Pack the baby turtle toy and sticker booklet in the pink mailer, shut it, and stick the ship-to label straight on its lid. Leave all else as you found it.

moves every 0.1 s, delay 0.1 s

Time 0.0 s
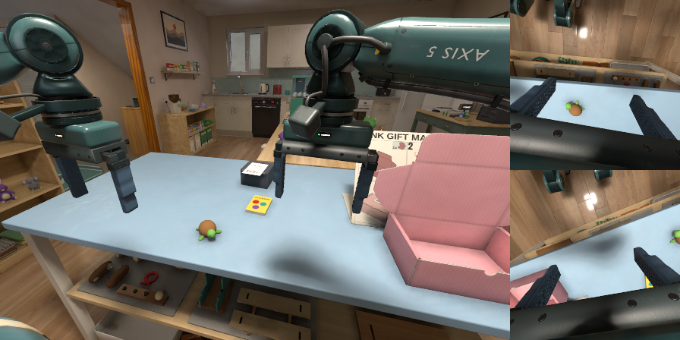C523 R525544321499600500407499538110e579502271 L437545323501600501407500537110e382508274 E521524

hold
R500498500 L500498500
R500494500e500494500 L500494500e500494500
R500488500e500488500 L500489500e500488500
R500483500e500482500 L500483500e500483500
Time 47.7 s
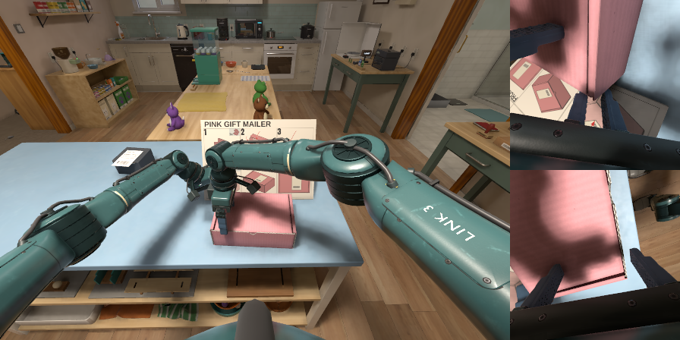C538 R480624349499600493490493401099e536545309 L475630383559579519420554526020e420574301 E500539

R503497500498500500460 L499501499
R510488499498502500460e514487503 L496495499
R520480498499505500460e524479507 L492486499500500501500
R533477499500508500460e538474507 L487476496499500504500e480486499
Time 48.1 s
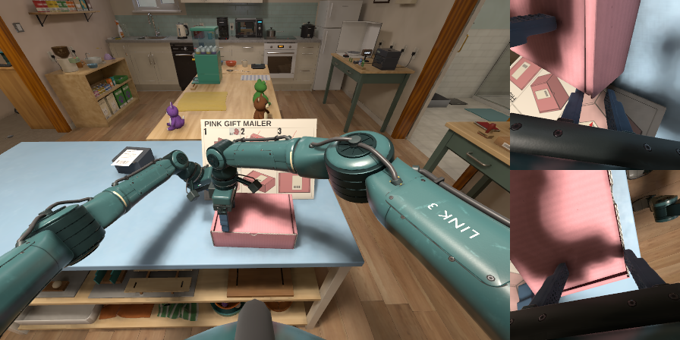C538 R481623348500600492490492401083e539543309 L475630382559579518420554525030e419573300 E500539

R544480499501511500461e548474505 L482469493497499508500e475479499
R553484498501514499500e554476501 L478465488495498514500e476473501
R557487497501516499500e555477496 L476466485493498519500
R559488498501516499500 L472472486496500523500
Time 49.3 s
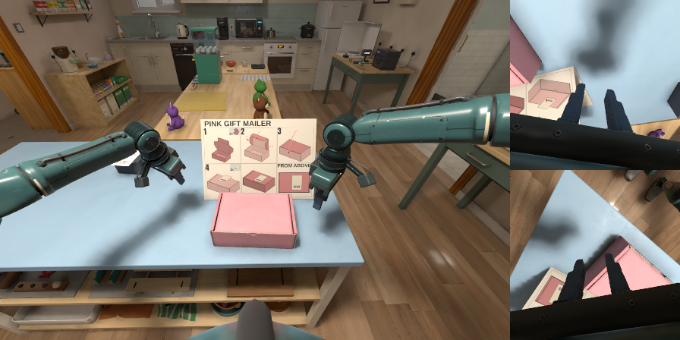C538 R547604345499600500435499424030e597520297 L435610378503592540415481550030e392554292 E500539

R518497499500505499500e514506491 L454502508520519517500
R508499500 L455501509520519517500
L455501509520519517500
L456500508519519517500
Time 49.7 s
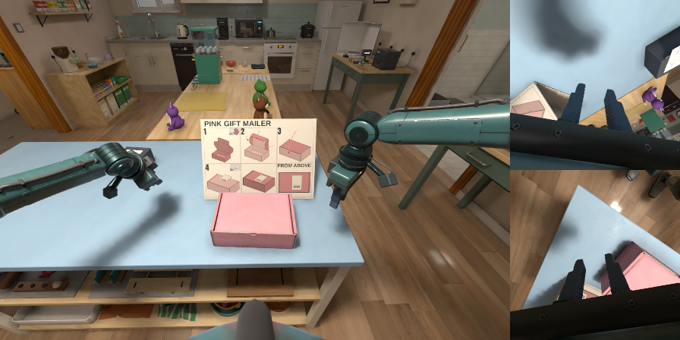C538 R556602344500600500428500430030e604521292 L416610382497576565440447560030e381554281 E500539

R500500500 L455500508520519517500
L456499508520519517500
L458499507520519517500
L462498506518518516500
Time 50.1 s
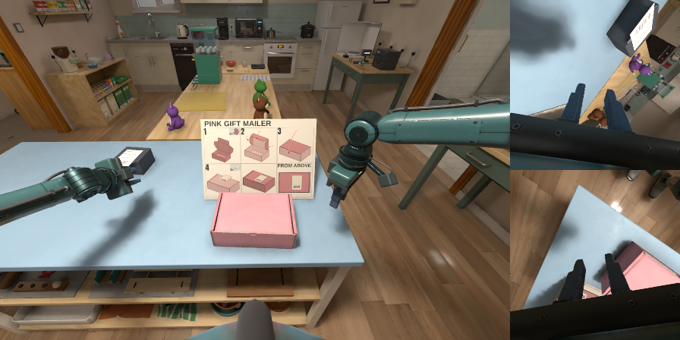C538 R556602344500600500429500430030e604521292 L398611385502555584474420553030e375555271 E500539

L468499504515516514500
L477499503511511509500
L486500501507506505500
L494499501504503503500
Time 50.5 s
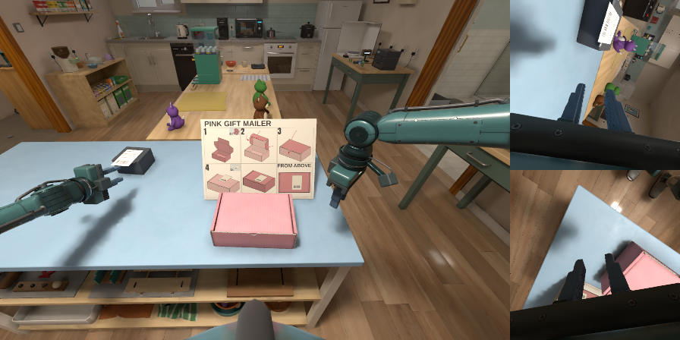C538 R556602344500600500429500430030e604521292 L385611387514537592501407537030e374561267 E500539

hold
hold
L500500500
hold
B502504499
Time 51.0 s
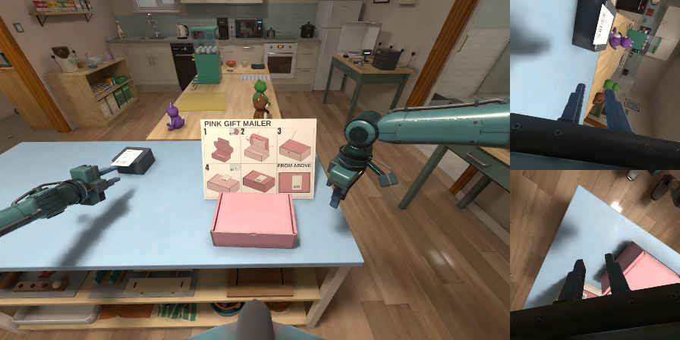C538 R556602344500600500429500430030e604521292 L383611387516534593504406534030e374562266 E500539

B506510498
B511518496
B515525495
B517530493
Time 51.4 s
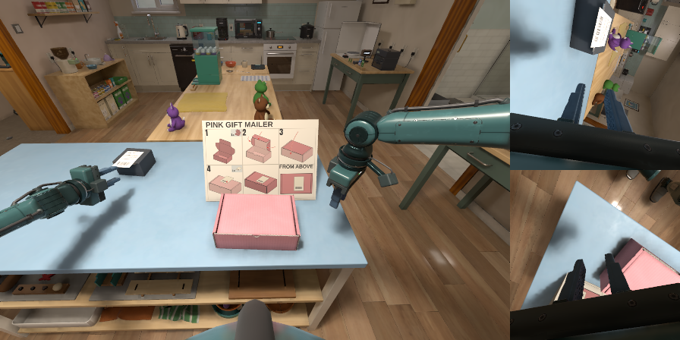C538 R556602344500600500429500430030e602521293 L383610387516534593504406534030e373563267 E500539

B519532493
B520533493
B520533493
B518531493
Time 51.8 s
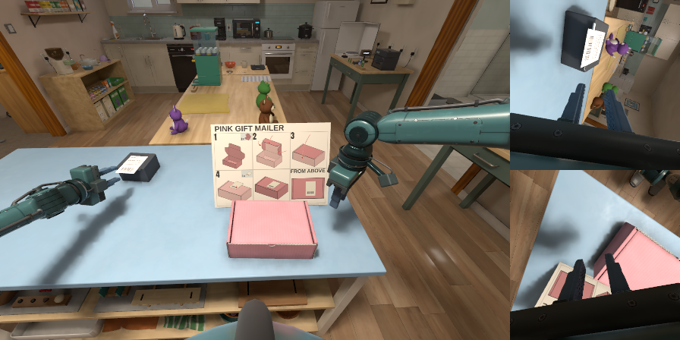C538 R556602344500600500429500430030e604521293 L383611387516534593504406534030e374563266 E500539

B516527494
B512521495
B508514497
B504506499
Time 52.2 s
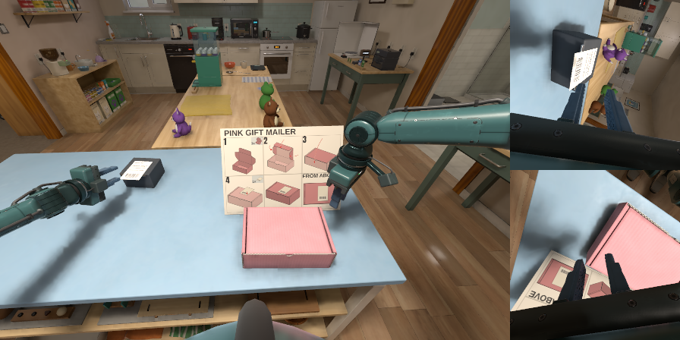C538 R556602344500600500429500430030e603521293 L383611387516534593504406534030e374562267 E500539

hold
hold
R501500500
hold
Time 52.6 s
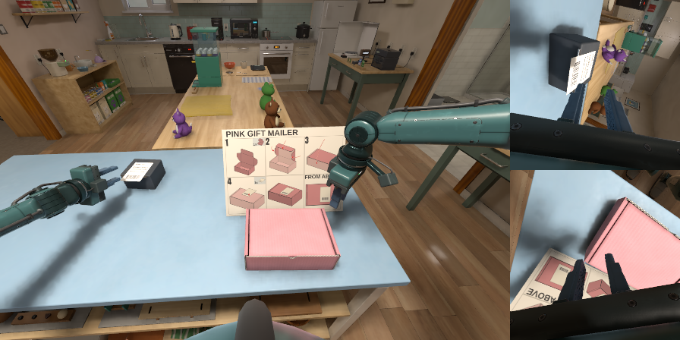C538 R556602344500600500429500430030e604521292 L383610387516534593504406534030e374562266 E500539

hold
hold
L501505501
L502511502
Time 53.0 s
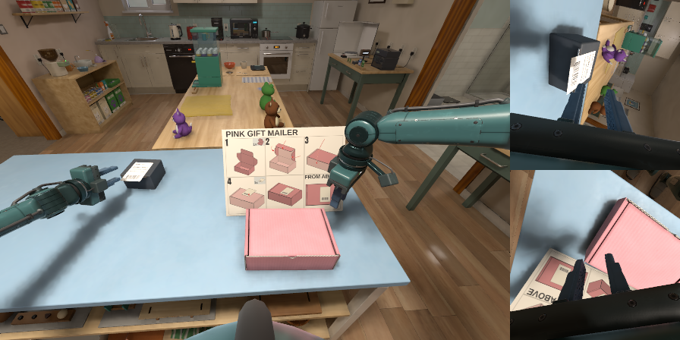C538 R556602344500600500429500430030e604521292 L383611387516534593504406534030e374563266 E500539

L503521504
L503527506500500499500
L505528509
L504523512
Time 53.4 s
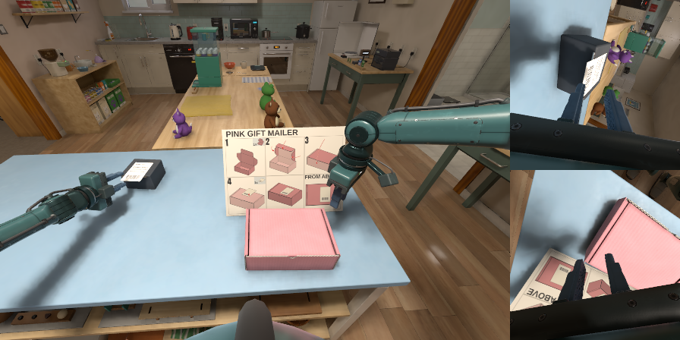C538 R556602344500600500429500430030e604521292 L385620389516534593503406534030e378568269 E500539

L503516515
L502509516
L501504513
L500502509
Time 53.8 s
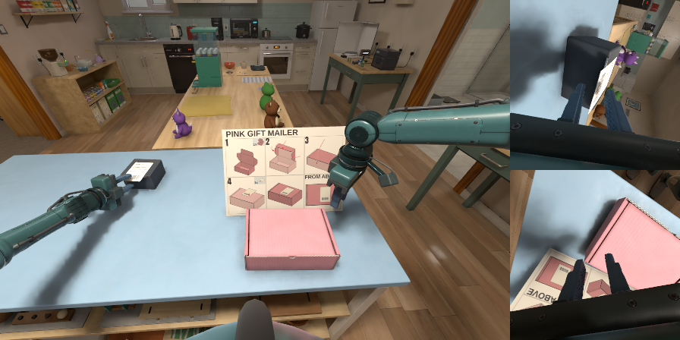C538 R556602344500600500429500430030e604521292 L386625396517534593503406534030e386573276 E500539

hold
hold
hold
L500500500500500499470
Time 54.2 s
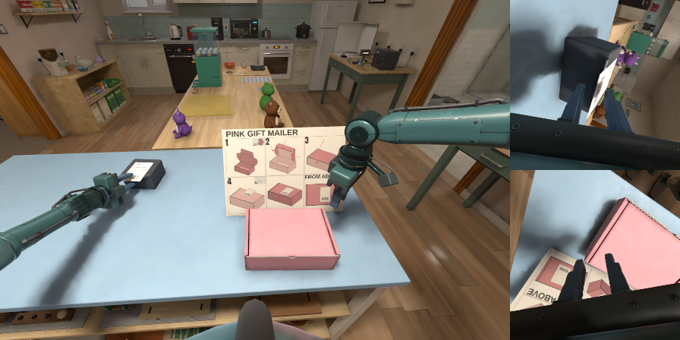C538 R556602344500600500429500430030e604521292 L386625397517534593504406534030e388573279 E500539

hold
L500500500500500500500
hold
hold
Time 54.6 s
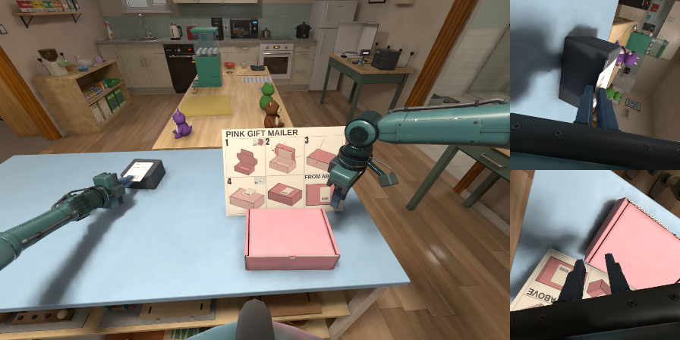C538 R556602344500600500429500430030e604521292 L386625397517534593503406534006e388573279 E500539

L500505500
L500509499
L500505499
L500498498
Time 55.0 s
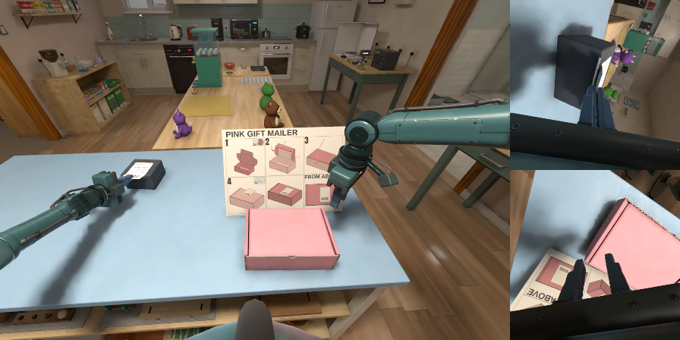C538 R556602344500600500429500430030e604521293 L386623398517532593504405531001e387573279 E500539

L500485498
L502470496
L507464493499500499500
L515466491
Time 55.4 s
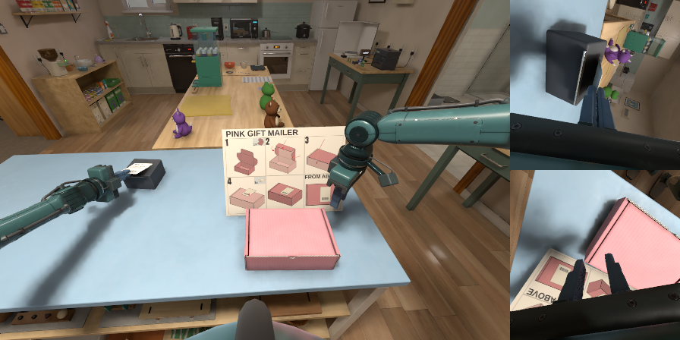C538 R556602344500600500429500430030e604521292 L387615396516534593503406534000e383568276 E500539

L527476487499500499500
L539485483
L549493479
L554497477500499500500
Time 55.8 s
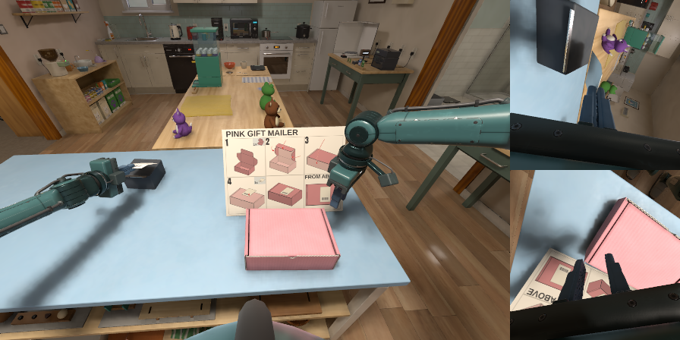C538 R556602344500600500429500430030e604521292 L399606390516534592502406535000e376562269 E500539

L556499476
L558499476
L557500477500499500500
L557501477
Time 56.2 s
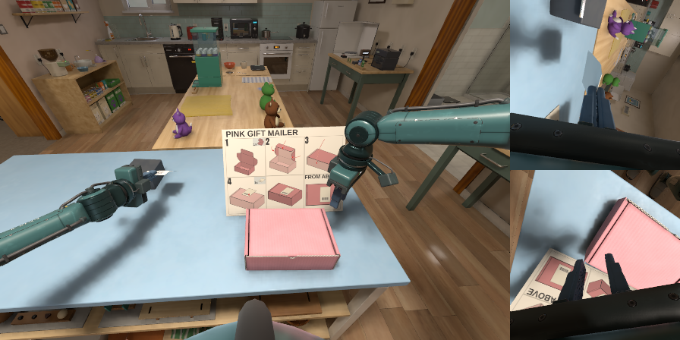C538 R556602344500600500429500430030e604521292 L420605380515534593501406534000e376569264 E500539

L557500477
L557500476500499500500
L557501476
L557501476
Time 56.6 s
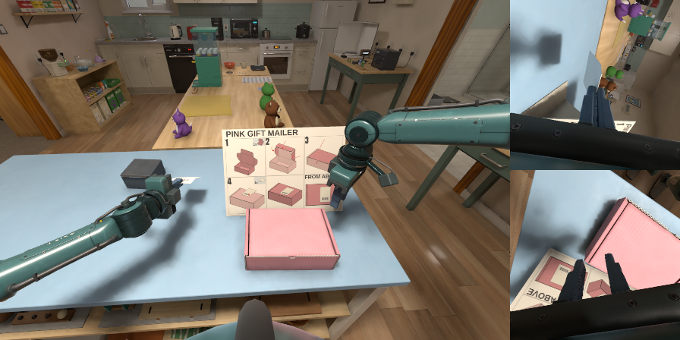C538 R556602344500600500429500430030e604521292 L447605369513534593501406534000e382578266 E500539

L557501476499499501500
L557501476
L557501476
L557501476e541524513
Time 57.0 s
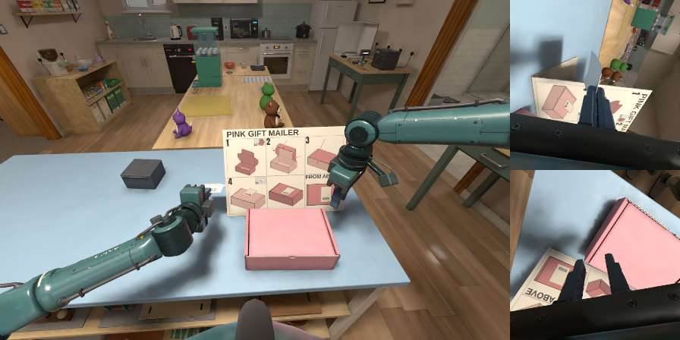C538 R556602344500600500429500430030e604521292 L470605358512534593501406534000e394589271 E500539

L557501476500499500500e545522512
L557500476
L557501476499499500500
L557501476499499500500
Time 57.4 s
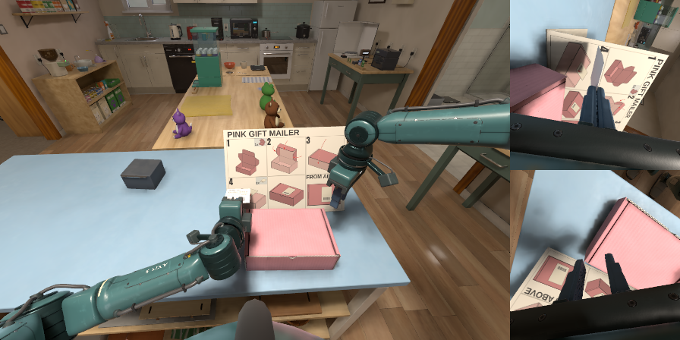C538 R556602344500600500429500430030e604521292 L491604349511534594501406534000e413599275 E500539

L557500476
L556500476500499500500
L551500478e550504500
L544500481
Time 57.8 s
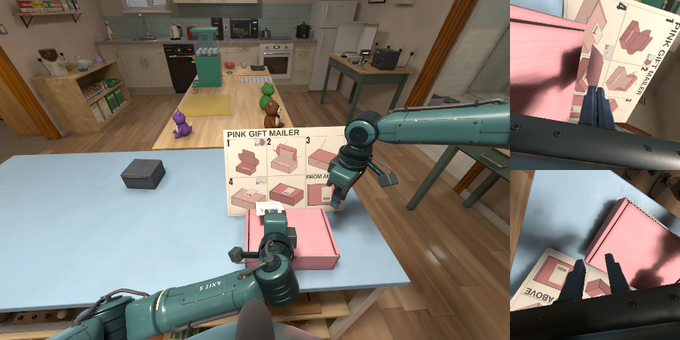C538 R556602344500600500429500430030e604521292 L518604337509534594500406534000e437605276 E500539

L531500487499500500500
L519501491
L509501496
hold
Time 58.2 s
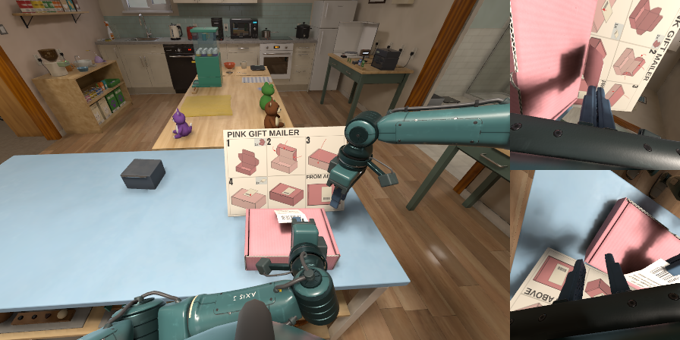C538 R556602344500600500429500430030e604521292 L529604332509534594500406534000e450605275 E500539

hold
hold
L501501500
L504502500
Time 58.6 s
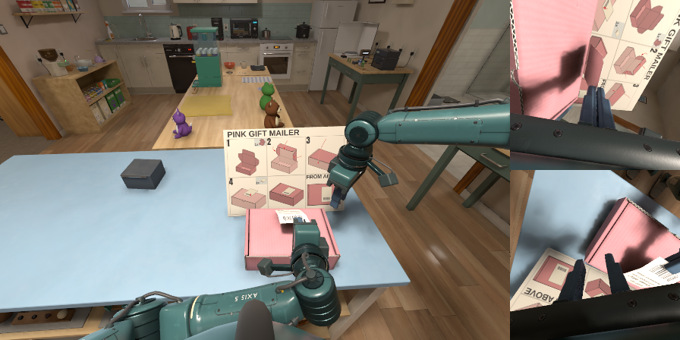C538 R556602344500600500429500430030e604521292 L530604332509534593500406535000e451605275 E500539

L507506500
L508510499501501500500
L505515499
R499500500 L502518498
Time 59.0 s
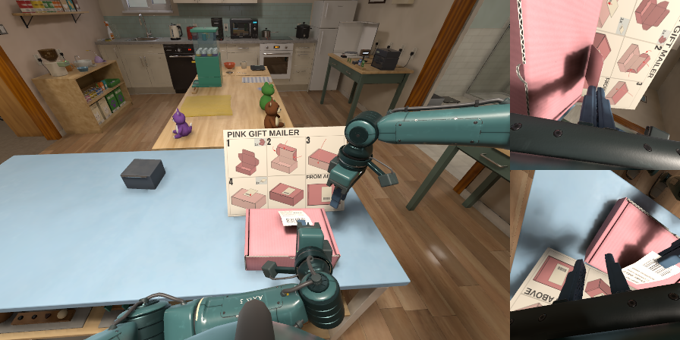C538 R556602344500600500429500430030e604521292 L532607331510534594500406534000e453605274 E500539

R495502501 L501519497
R488505501 L501517495
R478509502 L500515495
R468512504500499500500 L499513495
